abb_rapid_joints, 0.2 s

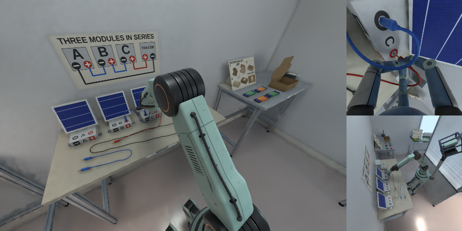R joints 13 27 91 -66 24 104, 629 -250 949, 52 -52 -68, 29 -64 71, 2, tips 0 -6 139, 10 1 142, -11 2 143. Torso joints 183. Base. Camera 38 149 1443, 54 -55 -63, -71 -70 0
MoveAbsJ [13.1,26.6,91.3,-66.4,23.6,103.6], vmax, fine, tool0;
g_MoveTo 1.9;
Set_thumb [0.0,-5.6,139.4];
Set_index [10.0,1.3,142.4];
Set_middle [-11.0,1.7,142.9];
Set_torso [183.3];
Set_base [0.0,0.0,0.0];

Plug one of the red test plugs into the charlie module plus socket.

MoveAbsJ [13.0,27.1,91.6,-68.3,23.3,106.1], vmax, fine, tool0;
g_MoveTo 16.3;
Set_thumb [0.0,7.0,130.8];
Set_index [-18.1,-10.7,119.4];
Set_middle [17.9,-10.1,119.0];
